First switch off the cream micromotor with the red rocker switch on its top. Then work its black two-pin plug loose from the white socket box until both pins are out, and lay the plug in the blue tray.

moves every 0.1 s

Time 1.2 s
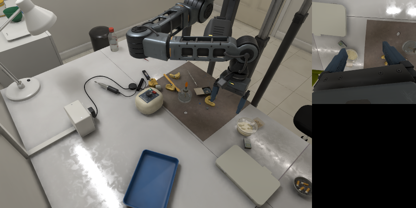C548 R566650382494599486421504561094e486604421

R500498501500500500460
R495498503500499500460
R486498505499497501460
R475499509498495501460
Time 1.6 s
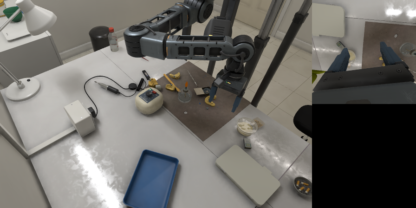C548 R562650384494599485419504558078e484604423

R467499513498493501460
R460499517498492501460
R455499521498490502460
R453500525498489502460e462504549
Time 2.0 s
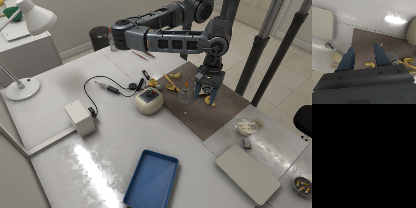C548 R547650390494598481413504549052e470606438

R454501528497490502460e462503556
R455502530497490502460
R456504531498489502467
R458506531498489501500
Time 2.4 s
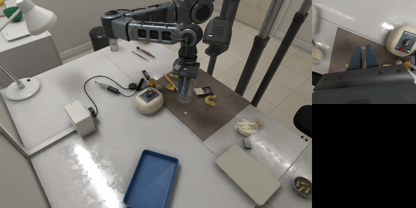C548 R527652402495597476406503534016e455609463

R460509532497490501500
R461513532497490502500
R463518531498490502500
R469520526498491502500e498517564
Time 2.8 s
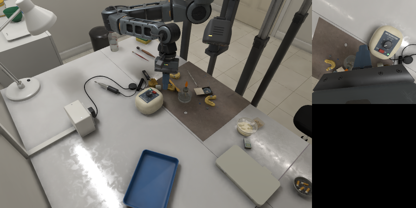C548 R509658416496596472402502519000e449618495

R477521520498492502500e503517550
R485518513499494501500e504515535
R492514507499496501500
R496508504
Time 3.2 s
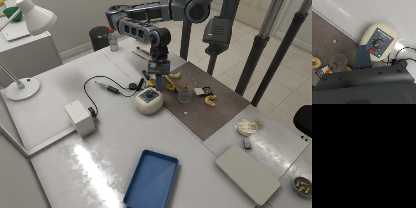C548 R502667422497595469400500510000e450624511

hold
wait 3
R501498500
R501497500
R501497500
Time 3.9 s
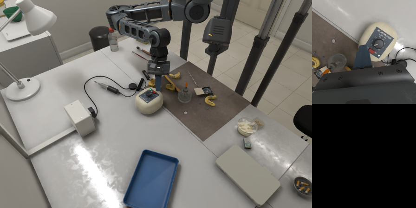C548 R501667422497595469400500509000e451625512

hold
hold
R496504500
R491510500
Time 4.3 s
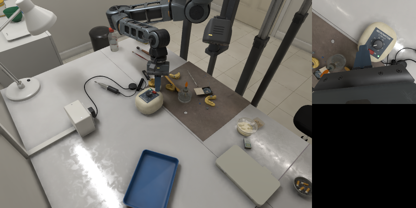C548 R501668422497595469400500509000e451625512

R493511500
R498510500
R501508500
R501506501
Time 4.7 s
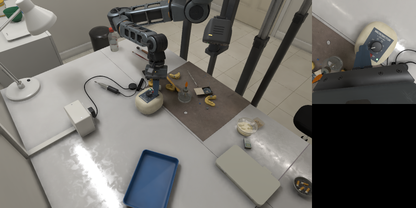C548 R499673422497595469400500509000e452628514

R501504501
R500504501
hold
hold
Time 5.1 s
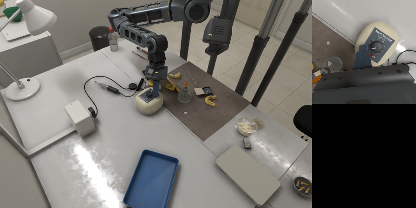C548 R499674422497595469400500509000e452629515

R498493501
R495484500500501500540
R488476498499504501540
R480474496498508502540
